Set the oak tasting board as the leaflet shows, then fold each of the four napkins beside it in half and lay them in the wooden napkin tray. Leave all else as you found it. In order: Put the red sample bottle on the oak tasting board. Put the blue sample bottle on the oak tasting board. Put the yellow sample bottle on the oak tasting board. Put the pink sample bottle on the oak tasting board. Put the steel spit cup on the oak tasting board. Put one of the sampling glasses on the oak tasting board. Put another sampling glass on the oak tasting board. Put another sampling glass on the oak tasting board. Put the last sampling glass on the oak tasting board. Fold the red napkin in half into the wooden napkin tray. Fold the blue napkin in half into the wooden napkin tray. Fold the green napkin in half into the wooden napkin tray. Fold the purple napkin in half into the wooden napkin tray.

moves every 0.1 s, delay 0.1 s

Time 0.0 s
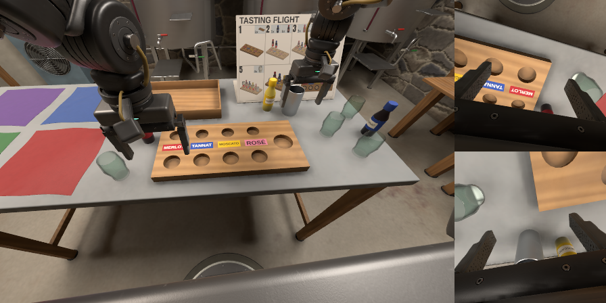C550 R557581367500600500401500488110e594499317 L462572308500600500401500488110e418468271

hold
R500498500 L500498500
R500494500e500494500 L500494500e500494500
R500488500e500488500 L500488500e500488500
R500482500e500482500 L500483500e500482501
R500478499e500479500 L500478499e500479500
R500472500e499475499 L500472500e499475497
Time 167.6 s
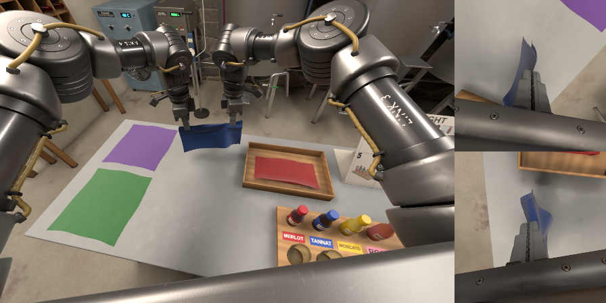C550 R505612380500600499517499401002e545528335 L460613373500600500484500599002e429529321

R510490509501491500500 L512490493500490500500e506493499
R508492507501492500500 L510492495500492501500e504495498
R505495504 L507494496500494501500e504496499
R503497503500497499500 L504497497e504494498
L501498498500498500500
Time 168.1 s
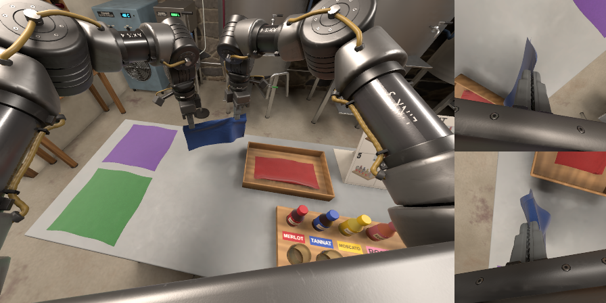C550 R508609384500600500529500404002e545525334 L465608370500600500470500595002e431525320

R501499501500499500500
hold
hold
hold
hold
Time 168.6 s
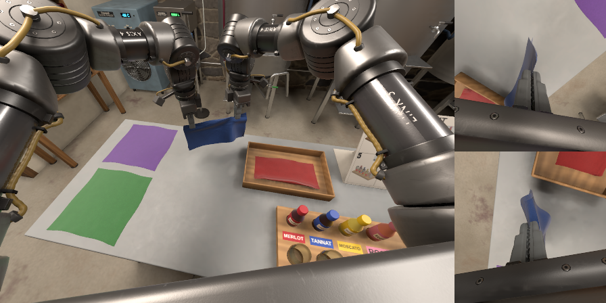C550 R508608384499600500531500405002e545525334 L465608370500600500469500595002e431524320

B500500498
B500500490
B500500476
L501500500 B500500459
R504500500 L503500500 B500500445
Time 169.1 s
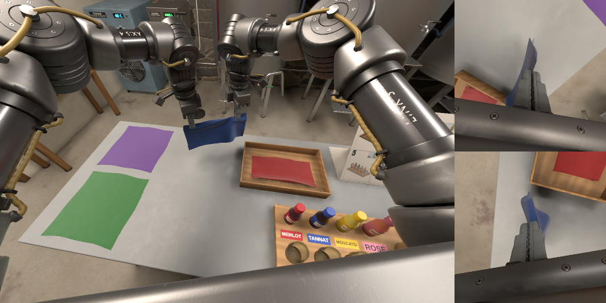C550 R509608384500600500531500405002e544525334 L466608370501600500469500595002e431524319

R505500500 L504500500 B500500434
B500500427
R502500499 B500500423
B500500424
B500500428
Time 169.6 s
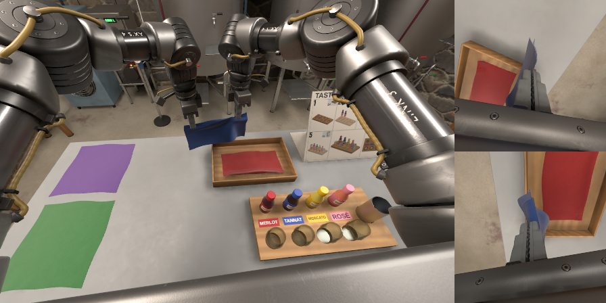C550 R509608384499600500531500405002e542525335 L466608370500600500469500595002e429524317

B500500435
B500500445
R499500500 B500500461
L497500499 B500500475
R497500499 L496500499
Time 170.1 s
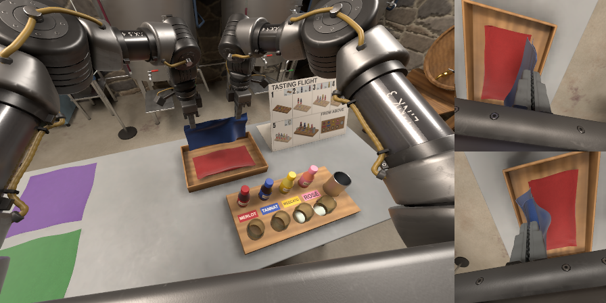C550 R509608384499600500531500405002e544525334 L466608370500600500469500595002e430524319

R496500500 L495500499
hold
hold
R502499500
hold
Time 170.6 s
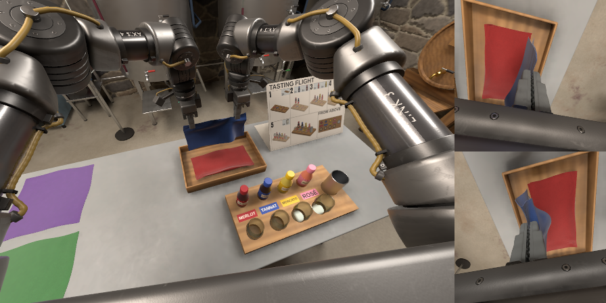C550 R508608384500600500531500405002e545525334 L466608370500600500469500595002e431524320

hold
hold
R499500500 L499500500
hold
hold
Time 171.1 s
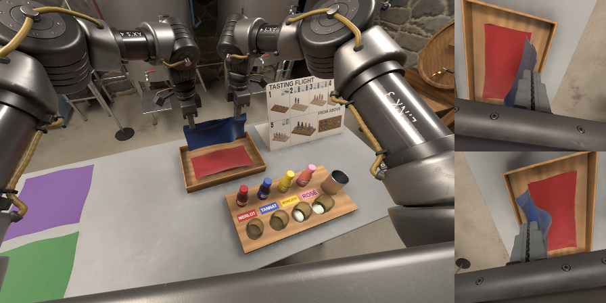C550 R508608384500600500531500405002e545525334 L465608370500600500469500595002e431524320

hold
hold
hold
hold
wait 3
R500501500 L500501500
